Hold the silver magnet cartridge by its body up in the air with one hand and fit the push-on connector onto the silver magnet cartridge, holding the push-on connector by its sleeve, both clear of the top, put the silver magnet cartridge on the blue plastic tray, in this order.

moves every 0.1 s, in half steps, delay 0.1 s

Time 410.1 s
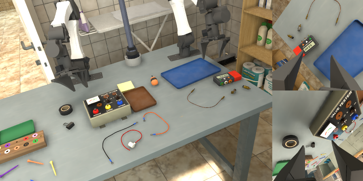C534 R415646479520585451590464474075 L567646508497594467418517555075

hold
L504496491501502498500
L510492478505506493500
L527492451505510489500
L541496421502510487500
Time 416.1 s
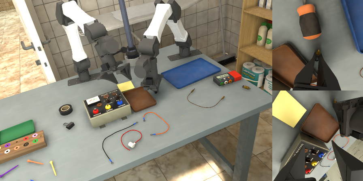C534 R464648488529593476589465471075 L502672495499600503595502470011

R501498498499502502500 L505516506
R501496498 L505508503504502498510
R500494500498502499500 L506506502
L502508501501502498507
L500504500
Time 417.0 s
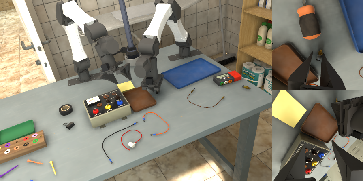C534 R465648488529593476589465471075 L502671495499600504595502470027

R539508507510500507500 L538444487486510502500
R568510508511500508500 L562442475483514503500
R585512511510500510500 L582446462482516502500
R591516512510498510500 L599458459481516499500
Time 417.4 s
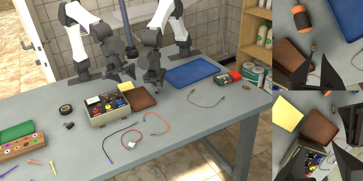C534 R472649489527595481590469470075 L508662492497600497593502464027

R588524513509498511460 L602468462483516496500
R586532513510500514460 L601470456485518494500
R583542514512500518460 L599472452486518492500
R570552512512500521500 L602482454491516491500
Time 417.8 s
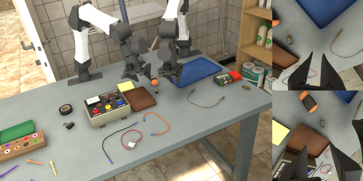C534 R490652491522597487592476469050 L526657484497599489589497454027

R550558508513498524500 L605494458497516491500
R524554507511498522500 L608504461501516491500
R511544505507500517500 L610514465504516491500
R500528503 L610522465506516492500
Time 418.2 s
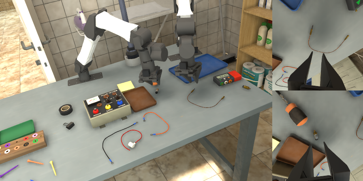C534 R501661493510599495595489469033 L545655476500599486583492445027

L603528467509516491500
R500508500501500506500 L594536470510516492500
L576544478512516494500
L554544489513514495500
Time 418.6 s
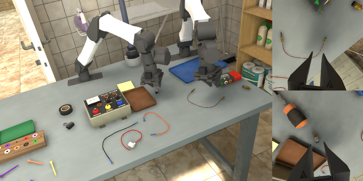C534 R501664493507600497595493469033 L564659469504599488577490436027

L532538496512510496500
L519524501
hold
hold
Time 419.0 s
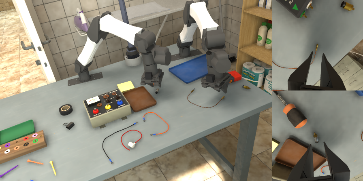C534 R501664493506600498595493469033 L571665467504600494572493431027

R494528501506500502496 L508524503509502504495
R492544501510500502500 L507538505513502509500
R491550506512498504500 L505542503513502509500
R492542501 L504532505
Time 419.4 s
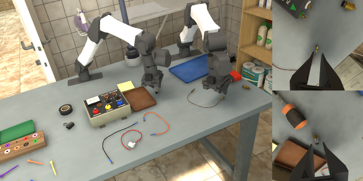C534 R501666493507600500595494469029 L571668467502600497572497430022

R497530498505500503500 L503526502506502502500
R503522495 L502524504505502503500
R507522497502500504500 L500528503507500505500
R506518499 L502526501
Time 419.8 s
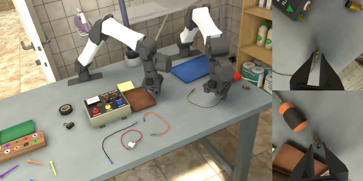C534 R500671493505600503595496469029 L572671467500600501571500430022

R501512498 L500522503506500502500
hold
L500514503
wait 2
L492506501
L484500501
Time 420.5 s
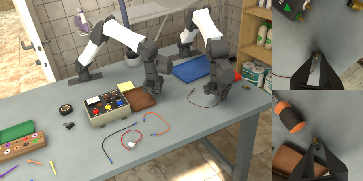C534 R501672493504600503595497469029 L572673467500600502571502430022

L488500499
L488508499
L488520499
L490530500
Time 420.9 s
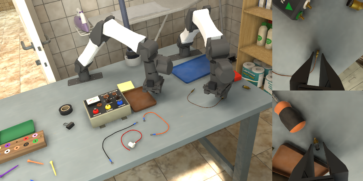C534 R501672493504600503595497469029 L571672467500600503571502430022

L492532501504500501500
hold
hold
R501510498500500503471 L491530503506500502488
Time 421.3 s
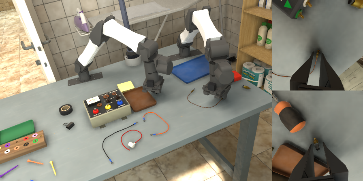C534 R501672493504600503595497469029 L571673467500600502571501430022

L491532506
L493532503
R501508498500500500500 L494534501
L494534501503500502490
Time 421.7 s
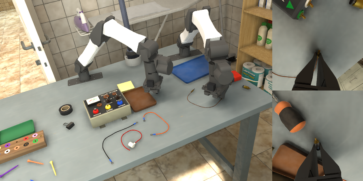C534 R501672493504600503595497469011 L570673467500600503571502429010

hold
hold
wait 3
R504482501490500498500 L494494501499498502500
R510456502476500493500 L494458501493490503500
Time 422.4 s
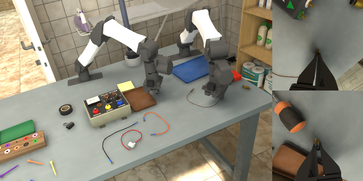C534 R501672493504600503595497469011 L570673467500600503571503429004

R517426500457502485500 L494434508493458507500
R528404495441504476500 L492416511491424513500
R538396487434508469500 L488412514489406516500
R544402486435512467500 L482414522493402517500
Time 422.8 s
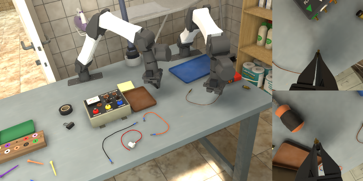C534 R503665494508599485595488470011 L569669470497600505582506443004

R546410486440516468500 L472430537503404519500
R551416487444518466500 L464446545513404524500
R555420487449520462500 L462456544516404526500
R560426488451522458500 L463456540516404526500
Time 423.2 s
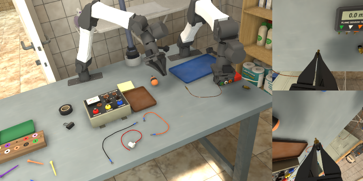C534 R513647491525577442585454476011 L564656475483599496598517513004

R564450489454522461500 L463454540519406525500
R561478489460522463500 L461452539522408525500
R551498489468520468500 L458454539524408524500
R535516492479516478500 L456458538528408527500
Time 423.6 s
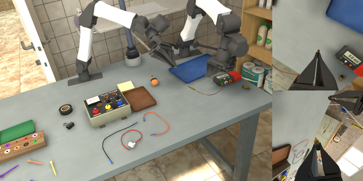C534 R525637489531549418567428483011 L557650483470595496566524571004

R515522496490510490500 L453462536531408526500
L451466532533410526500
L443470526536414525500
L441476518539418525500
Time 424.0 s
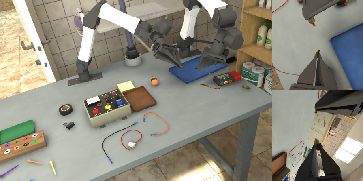C534 R529637487530537412558420486011 L548644490458590495508509599004

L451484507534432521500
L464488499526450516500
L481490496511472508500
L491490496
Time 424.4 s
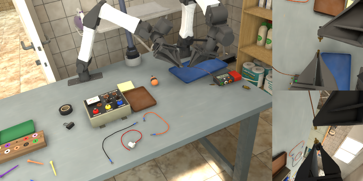C534 R529637487530537412558420486011 L539642493448585496463482591004

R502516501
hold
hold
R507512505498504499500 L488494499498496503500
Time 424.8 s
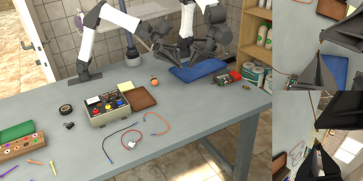C534 R529638487530538412558420486011 L539642493448585495459480589004

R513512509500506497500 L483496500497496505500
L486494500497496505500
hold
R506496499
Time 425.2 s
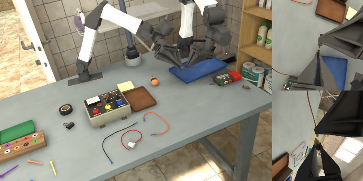C534 R530639489529538412558420484011 L537643493447584495458479588004

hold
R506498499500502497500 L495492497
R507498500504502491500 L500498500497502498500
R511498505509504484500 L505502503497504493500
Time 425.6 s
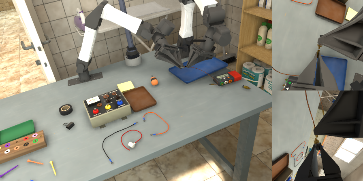C534 R531639489529538412557419484011 L537643493447584495457479588004

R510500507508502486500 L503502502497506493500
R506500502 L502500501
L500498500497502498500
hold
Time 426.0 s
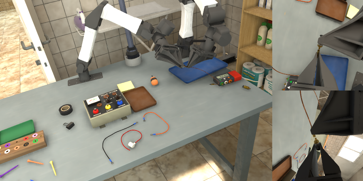C534 R531638489530538413551416481011 L538643493448586495458480589004

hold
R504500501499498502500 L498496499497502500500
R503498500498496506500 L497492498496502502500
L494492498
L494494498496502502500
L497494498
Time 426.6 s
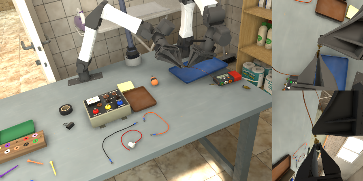C534 R531639489529538412554418482011 L538643493448585495459480589004

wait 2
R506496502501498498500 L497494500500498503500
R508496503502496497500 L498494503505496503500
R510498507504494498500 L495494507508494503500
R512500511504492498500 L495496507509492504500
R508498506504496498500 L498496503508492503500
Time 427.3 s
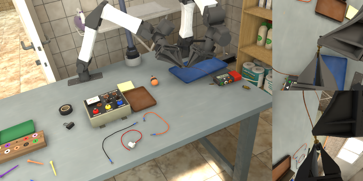C534 R532639489530539413554418482011 L538643494448585496458478588004

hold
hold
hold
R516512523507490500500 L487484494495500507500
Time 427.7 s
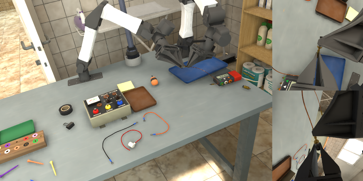C534 R532639490531540414554418482011 L538643494447585497455475586004

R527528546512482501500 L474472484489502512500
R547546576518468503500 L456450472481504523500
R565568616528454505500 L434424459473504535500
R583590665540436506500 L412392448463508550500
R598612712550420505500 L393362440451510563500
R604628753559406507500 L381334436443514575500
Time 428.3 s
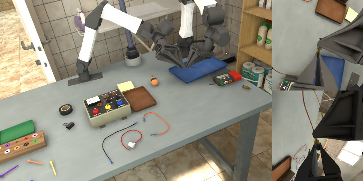C534 R533640492534541415555418482011 L536642494446584497456475586004

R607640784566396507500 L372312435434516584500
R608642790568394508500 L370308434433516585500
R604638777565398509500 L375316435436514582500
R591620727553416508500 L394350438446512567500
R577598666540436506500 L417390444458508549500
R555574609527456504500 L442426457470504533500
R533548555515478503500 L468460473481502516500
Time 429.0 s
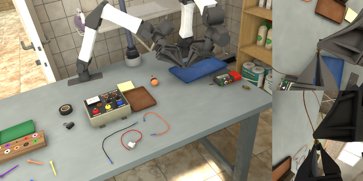C534 R534640492535542416555418482011 L536642494446584498456473586004

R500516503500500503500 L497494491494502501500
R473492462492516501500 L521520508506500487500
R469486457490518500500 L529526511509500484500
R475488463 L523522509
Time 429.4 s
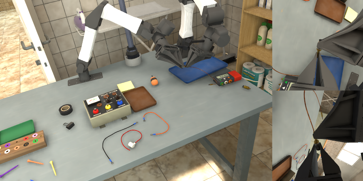C534 R532640491531540414555419482011 L537643495448585499456474586004

R488496482496508499500 L512512501503500492500
R501502498500500500500 L501502496498500499500
R503504500 L501500496498500499500
R503504500500500500500
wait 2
R499508502 L507500497500500500520
R498510503499500502500 L509498497
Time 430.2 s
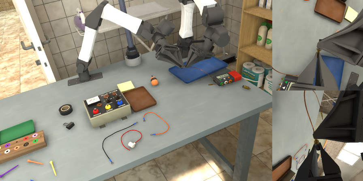C534 R532640491532540414555418482011 L537643494448585499456474586009

L514490498501500498500
L519480497500498500500
L528460495490496500500
R500500500500500497500 L537444492481492499500
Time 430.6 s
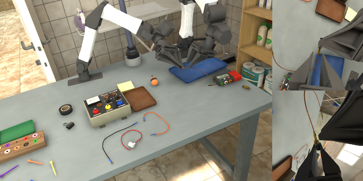C534 R532641491532540414556419482011 L539640494448585498455475586024

R502486504504488491500 L561438479478490500500
R508472513509472484500 L584444466481492499500
R517460529515458479500 L596462460488492496500
R527452546519450477500 L588484461493492495500
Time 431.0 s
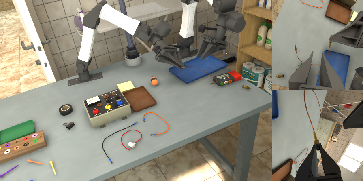C534 R533641493543543421554418485011 L553631488450585484449487585024

R532454559525446478500 L567500471498494496500
R535464566530444482500 L545506480500496497500
R536490567531444490500 L526508491
R537508562533444498500
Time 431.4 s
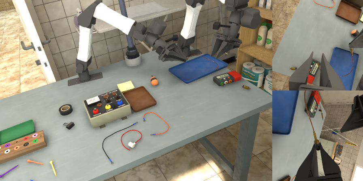C534 R539638505571550451551415487011 L564629483453586479445490583024

R541514553529444503500
R534524546525446510500 L506504502
R523542538517452521500
R514560532510460531500
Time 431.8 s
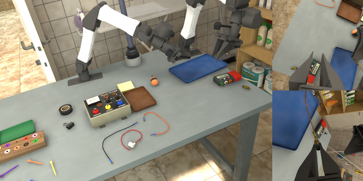C534 R545641515580559490559419492011 L564629483453586478445491583024

R511576530504474539500
R508586527501486544500 L506506502503500500500
R505590518498494545500
R503586507496496544500
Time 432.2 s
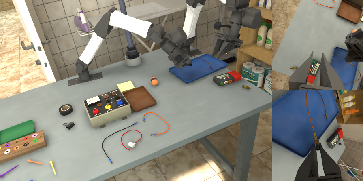C534 R547653520565576502576435500011 L564629482453586478445491583024

R499574502496498534500
R495564504497498525500
R491554506499498519500
R492550504499498512500
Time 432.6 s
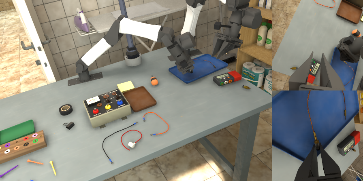C534 R547666521547588502588453502011 L564629482453586478445491583024

R492550504
R492554504
R492546504
hold
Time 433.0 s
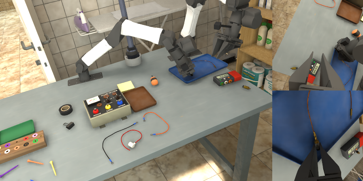C534 R548669520548588502588452502011 L564629482453586478445491583024

hold
hold
R486528502499500509500
R496514499501500506510
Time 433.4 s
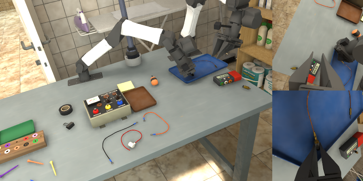C534 R549669520549587502587451502011 L564629482453586478445491583024

R500508503499500504500
R501502508499500504509
R499488502499500502500
R496474495500500497500
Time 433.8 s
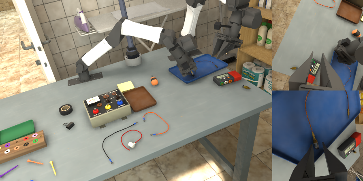C534 R549667521549587502587451502027 L564629482453586478445491583024

R486470492
R475466494500500500500
R471452492
R473438493
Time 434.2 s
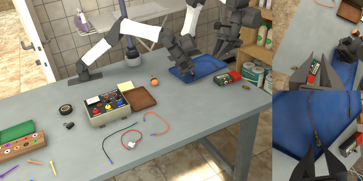C534 R546666520548588502588452501027 L564629482453586478445491583024

R465426498
R452424503
R445428505
R448438508
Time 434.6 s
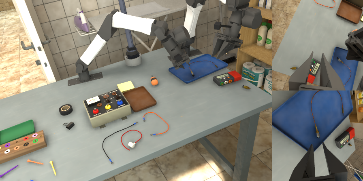C534 R540654519550587501587450501027 L564629482453586478445491583024

R457454509
R465468508
R478478504
hold
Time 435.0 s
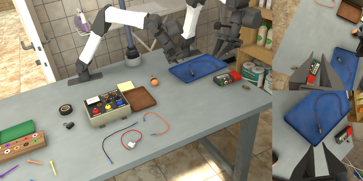C534 R534648520549587501587451501027 L564629482453586478445491583024

hold
hold
hold
hold
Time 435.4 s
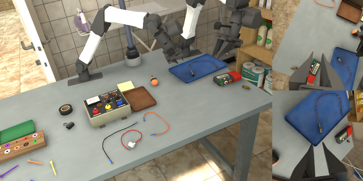C534 R534647520549587501587451501027 L564629482453586478445491583024

hold
hold
hold
hold
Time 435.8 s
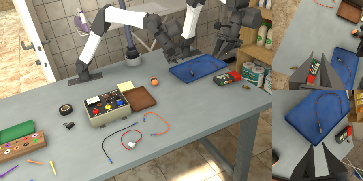C534 R534647520549587501587451501027 L564629482453586478445491583024

done
